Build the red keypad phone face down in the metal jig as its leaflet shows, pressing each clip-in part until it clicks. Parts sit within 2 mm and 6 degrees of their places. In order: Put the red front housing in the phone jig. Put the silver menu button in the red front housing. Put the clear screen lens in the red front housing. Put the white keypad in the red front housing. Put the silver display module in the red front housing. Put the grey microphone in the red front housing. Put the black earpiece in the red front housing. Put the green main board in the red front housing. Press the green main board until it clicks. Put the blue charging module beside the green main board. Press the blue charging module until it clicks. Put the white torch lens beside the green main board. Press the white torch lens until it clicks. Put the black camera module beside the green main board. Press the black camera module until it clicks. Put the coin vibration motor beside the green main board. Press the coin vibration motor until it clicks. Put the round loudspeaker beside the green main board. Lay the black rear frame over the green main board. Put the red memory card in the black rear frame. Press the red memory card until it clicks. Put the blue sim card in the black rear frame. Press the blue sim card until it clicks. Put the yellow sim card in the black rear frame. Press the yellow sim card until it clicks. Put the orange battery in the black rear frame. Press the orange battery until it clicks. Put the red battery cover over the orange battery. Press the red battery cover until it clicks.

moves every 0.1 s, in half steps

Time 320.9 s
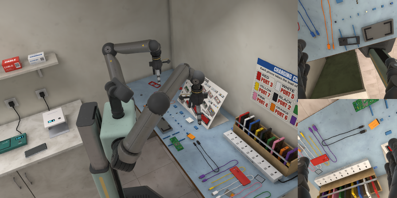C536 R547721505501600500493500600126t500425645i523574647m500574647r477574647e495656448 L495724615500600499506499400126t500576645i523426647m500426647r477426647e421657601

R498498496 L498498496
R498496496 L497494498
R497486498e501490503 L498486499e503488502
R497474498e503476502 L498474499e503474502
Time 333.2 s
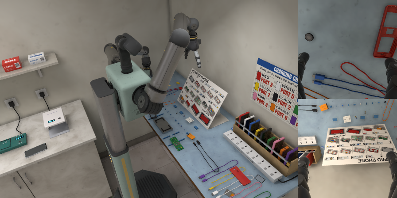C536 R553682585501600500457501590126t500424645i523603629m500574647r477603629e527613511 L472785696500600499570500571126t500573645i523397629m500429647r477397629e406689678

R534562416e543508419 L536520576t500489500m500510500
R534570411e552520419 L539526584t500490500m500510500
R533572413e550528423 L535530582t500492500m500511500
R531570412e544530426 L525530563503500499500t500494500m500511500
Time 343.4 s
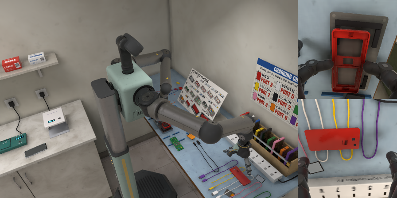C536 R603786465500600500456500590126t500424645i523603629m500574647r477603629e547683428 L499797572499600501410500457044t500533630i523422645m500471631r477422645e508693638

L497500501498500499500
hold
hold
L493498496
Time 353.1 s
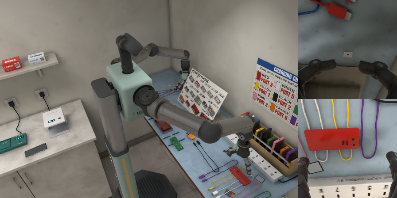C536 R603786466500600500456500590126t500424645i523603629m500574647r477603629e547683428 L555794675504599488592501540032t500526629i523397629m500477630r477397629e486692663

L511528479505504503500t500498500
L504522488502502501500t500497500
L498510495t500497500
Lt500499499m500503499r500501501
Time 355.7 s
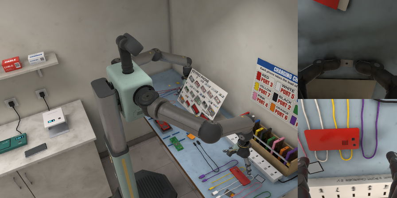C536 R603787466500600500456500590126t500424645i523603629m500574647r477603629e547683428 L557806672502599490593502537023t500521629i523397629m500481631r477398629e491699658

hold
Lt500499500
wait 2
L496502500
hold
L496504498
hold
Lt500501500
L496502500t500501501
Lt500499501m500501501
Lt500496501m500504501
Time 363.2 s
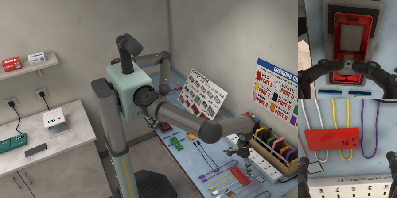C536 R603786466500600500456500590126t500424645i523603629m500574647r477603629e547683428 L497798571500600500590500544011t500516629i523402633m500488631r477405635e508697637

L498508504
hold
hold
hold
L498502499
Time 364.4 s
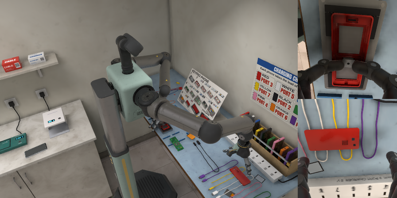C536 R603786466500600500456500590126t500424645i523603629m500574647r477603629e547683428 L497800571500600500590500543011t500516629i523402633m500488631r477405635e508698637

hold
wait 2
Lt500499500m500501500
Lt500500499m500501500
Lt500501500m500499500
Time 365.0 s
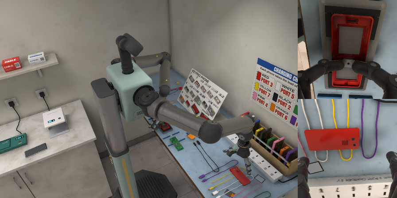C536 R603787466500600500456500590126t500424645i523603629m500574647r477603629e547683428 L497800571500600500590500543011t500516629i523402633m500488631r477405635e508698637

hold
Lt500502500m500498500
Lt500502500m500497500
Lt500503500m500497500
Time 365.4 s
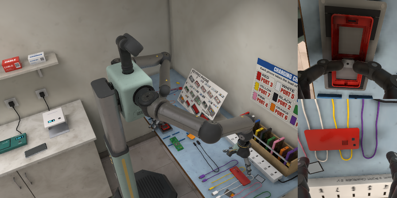C536 R603786466500600500456500590126t500424645i523603629m500574647r477603629e547683428 L497800571500600500590500543014t500518629i523402633m500486630r477405635e508698637

Lm500497500
L497492501
L497482501m500498501
L497482501t500500501
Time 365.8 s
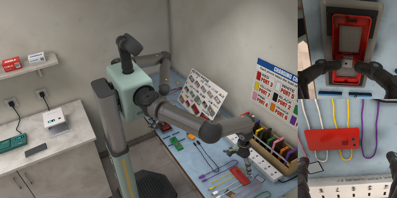C536 R603787466500600500456500590126t500424645i523603629m500574647r477603629e547683428 L497798571500600500590500543018t500519629i523402633m500484630r477405635e508697637

L497490501t500499500
hold
Lt500499500
hold
Lm500501500
hold
L507496504t500503500i500499499m500496500r500499499
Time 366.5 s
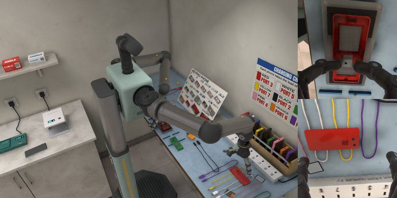C536 R603786466500600500456500590126t500424645i523603629m500574647r477603629e547683428 L497797571500600500590500543017t500518629i523402633m500484631r477405635e508696637

L522490510t500507500i500498498m500491500r500496497
L533484515t500510500i500497497m500486499r500494496
L536484517t500512500i500497497m500483499r500495496
L530488512t500512503i500497498m500481501r500497497
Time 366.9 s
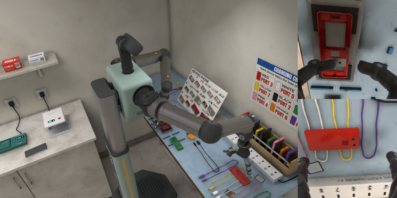C536 R603786466500600500456500590126t500424645i523603629m500574647r477603629e547683428 L503794574500600500590500543037t500526629i523399631m500472630r477399631e506693641

L511494506t500513507m500485507r500498498
Lt500511510m500492510r500496496
L497498501m500499509r500497498
Lm500503505
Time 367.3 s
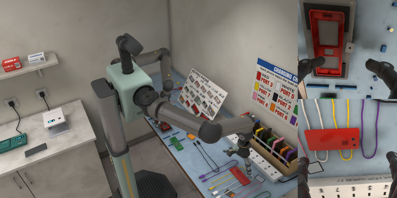C536 R603787466500600500456500590126t500424645i523603629m500574647r477603629e547683428 L505794575500600500590500543064t500539636i523397629m500457638r477400632e506692641

Lr500497497
L497506501r500498498
L497516501
L497520501t500500499
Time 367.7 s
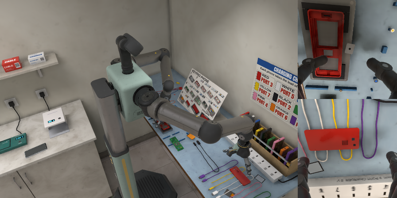C536 R603786466500600500456500590126t500424645i523603629m500574647r477603629e547683428 L505795575500600500590500543063t500541640i523398629m500460641r477398629e506693641

L497516501
L497508501
hold
hold
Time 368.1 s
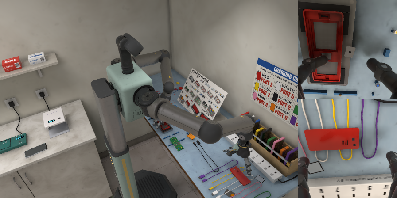C536 R603786466500600500456500590126t500424645i523603629m500574647r477603629e547683428 L505798575500600500590500543063t500541639i523398629m500460641r477398629e506695641

hold
L497500501
L497502501
hold
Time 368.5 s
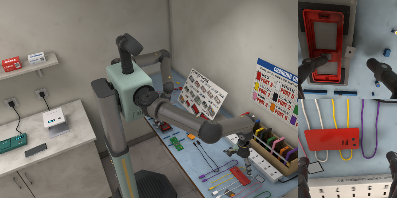C536 R603786466500600500456500590126t500424645i523603629m500574647r477603629e547683428 L505798575500600500590500543063t500541639i523398629m500460641r477398629e506695641

hold
hold
L499500502
L501500503
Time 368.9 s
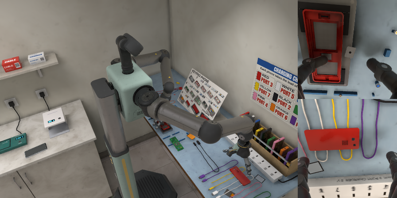C536 R603786466500600500456500590126t500424645i523603629m500574647r477603629e547683428 L505798575500600500590500543063t500541639i523398629m500460641r477398629e506695641

L503500504
L503500504
L503500504
L502500505
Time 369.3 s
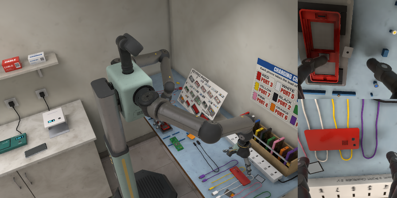C536 R603786466500600500456500590126t500424645i523603629m500574647r477603629e547683428 L506798575500600500590500543064t500541639i523398629m500460641r477398629e506695642

L502496505
L501492503
L497482501e503482499
L496474500e504474497
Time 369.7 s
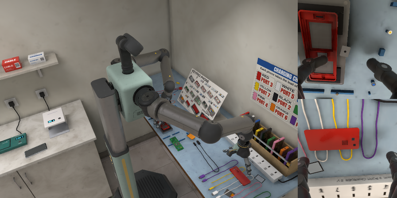C536 R603787466500600500456500590126t500424645i523603629m500574647r477603629e547683428 L507796576500600500590500543063t500541639i523398629m500460641r477398629e505693642

L498482499e502484501
hold
hold
hold
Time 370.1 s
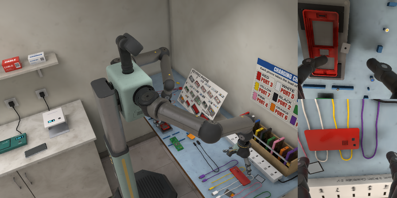C536 R603787466500600500456500590126t500424645i523603629m500574647r477603629e547683428 L507794576500600500590500543063t500541639i523398629m500460641r477398629e506691642

hold
hold
hold
hold
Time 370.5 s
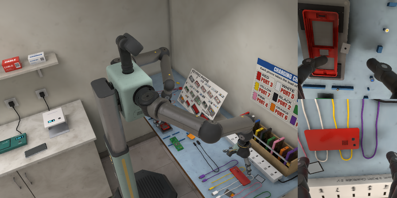C536 R603787466500600500456500590126t500424645i523603629m500574647r477603629e547683428 L507794576500600500590500543063t500541639i523398629m500460641r477398629e506691642

L497498501
hold
hold
hold
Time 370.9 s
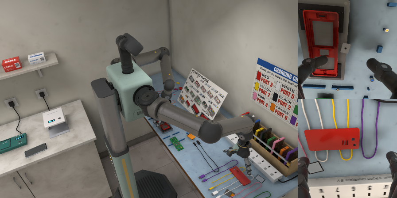C536 R603786466500600500456500590126t500424645i523603629m500574647r477603629e547683428 L507794576500600500590500543063t500541639i523398629m500460641r477398629e506691642

hold
hold
hold
hold
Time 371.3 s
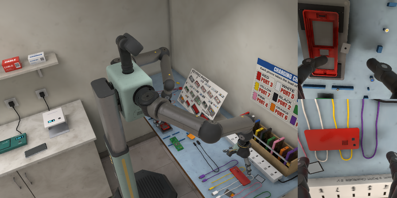C536 R603786466500600500456500590126t500424645i523603629m500574647r477603629e547683428 L507794576500600500590500543063t500541639i523398629m500460641r477398629e506691642

hold
hold
hold
hold
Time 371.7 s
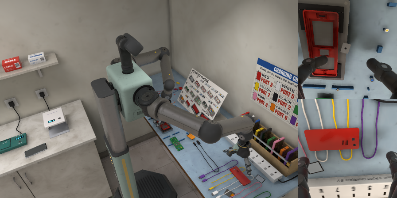C536 R603786466500600500456500590126t500424645i523603629m500574647r477603629e547683428 L507794576500600500590500543063t500541639i523398629m500460641r477398629e506691642

hold
hold
hold
hold
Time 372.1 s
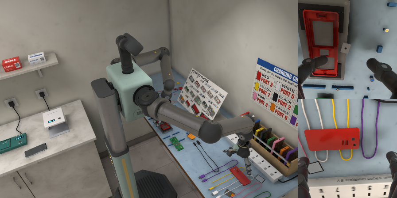C536 R603786466500600500456500590126t500424645i523603629m500574647r477603629e547683428 L507794576500600500590500543063t500541639i523398629m500460641r477398629e506691642

hold
hold
hold
hold
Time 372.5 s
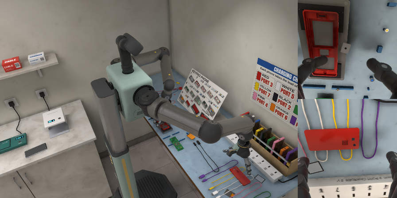C536 R603786466500600500456500590126t500424645i523603629m500574647r477603629e547683428 L507794576500600500590500543063t500541639i523398629m500460641r477398629e506691642

hold
hold
hold
hold
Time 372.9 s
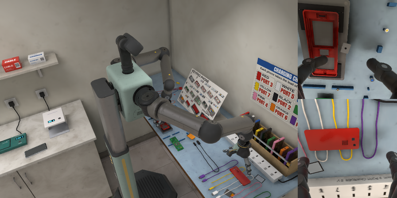C536 R603786466500600500456500590126t500424645i523603629m500574647r477603629e547683428 L507794576500600500590500543063t500541639i523398629m500460641r477398629e506691642

hold
hold
hold
hold
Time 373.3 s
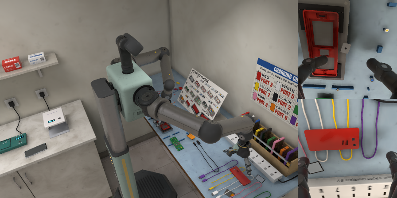C536 R603786466500600500456500590126t500424645i523603629m500574647r477603629e547683428 L507794576500600500590500543063t500541639i523398629m500460641r477398629e506691642

hold
hold
hold
hold
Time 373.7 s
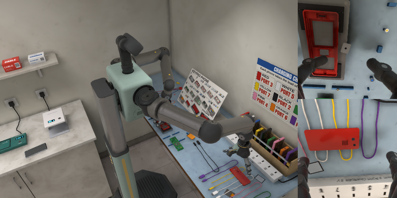C536 R603786466500600500456500590126t500424645i523603629m500574647r477603629e547683428 L507794576500600500590500543063t500541639i523398629m500460641r477398629e506691642

hold
hold
hold
hold
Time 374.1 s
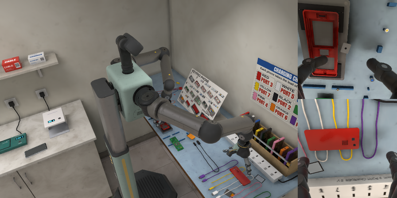C536 R603786466500600500456500590126t500424645i523603629m500574647r477603629e547683428 L507794576500600500590500543063t500541639i523398629m500460641r477398629e506691642

hold
hold
hold
hold
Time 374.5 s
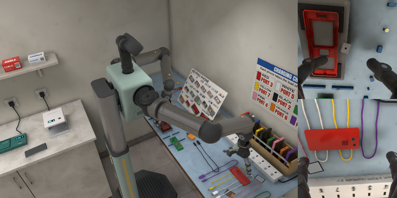C536 R603786466500600500456500590126t500424645i523603629m500574647r477603629e547683428 L507794576500600500590500543063t500541639i523398629m500460641r477398629e506691642

hold
hold
hold
hold
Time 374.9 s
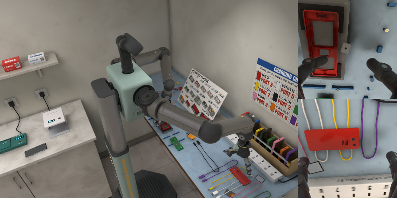C536 R603786466500600500456500590126t500424645i523603629m500574647r477603629e547683428 L507794576500600500590500543063t500541639i523398629m500460641r477398629e506691642

hold
hold
hold
hold
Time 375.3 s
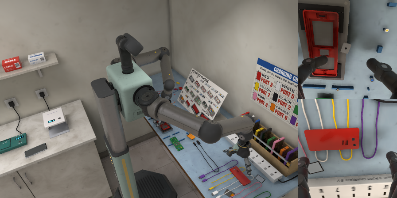C536 R603786466500600500456500590126t500424645i523603629m500574647r477603629e547683428 L507794576500600500590500543063t500541639i523398629m500460641r477398629e506691642

hold
hold
hold
hold
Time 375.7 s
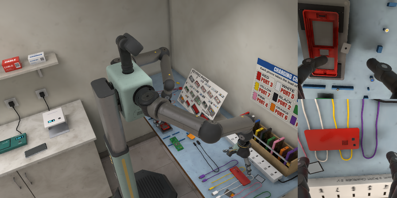C536 R603786466500600500456500590126t500424645i523603629m500574647r477603629e547683428 L507794576500600500590500543063t500541639i523398629m500460641r477398629e506691642

hold
hold
hold
hold
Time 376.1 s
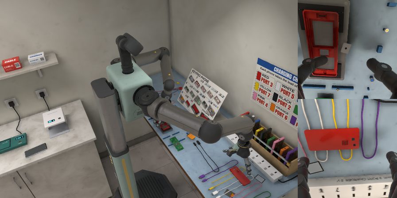C536 R603786466500600500456500590126t500424645i523603629m500574647r477603629e547683428 L507794576500600500590500543063t500541639i523398629m500460641r477398629e506691642

hold
hold
hold
hold
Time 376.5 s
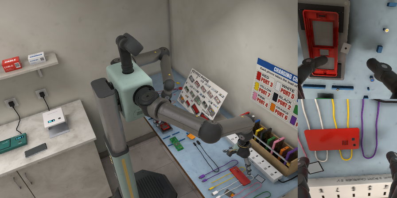C536 R603786466500600500456500590126t500424645i523603629m500574647r477603629e547683428 L507794576500600500590500543063t500541639i523398629m500460641r477398629e506691642

hold
hold
hold
hold
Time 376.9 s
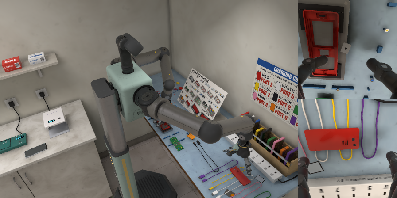C536 R603786466500600500456500590126t500424645i523603629m500574647r477603629e547683428 L507794576500600500590500543063t500541639i523398629m500460641r477398629e506691642

hold
hold
hold
hold
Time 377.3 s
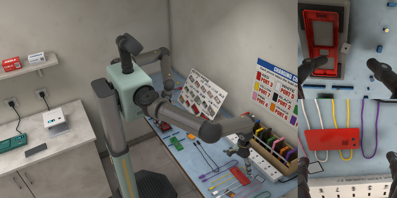C536 R603786466500600500456500590126t500424645i523603629m500574647r477603629e547683428 L507794576500600500590500543063t500541639i523398629m500460641r477398629e506691642

hold
hold
hold
hold
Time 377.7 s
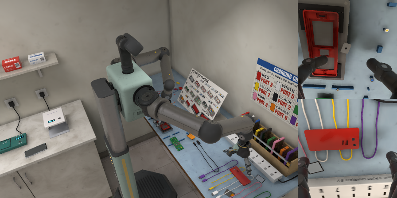C536 R603786466500600500456500590126t500424645i523603629m500574647r477603629e547683428 L507794576500600500590500543063t500541639i523398629m500460641r477398629e506691642

hold
hold
hold
hold
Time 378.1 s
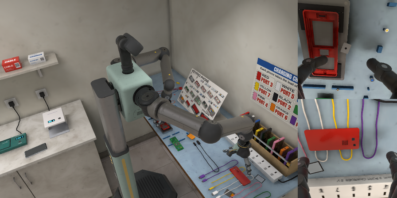C536 R603786466500600500456500590126t500424645i523603629m500574647r477603629e547683428 L507794576500600500590500543063t500541639i523398629m500460641r477398629e506691642

hold
L495500502500474500500t500497496m500503496
L494502503500446500500t500494491m500506491
L494502503498434499500t500491490m500509490
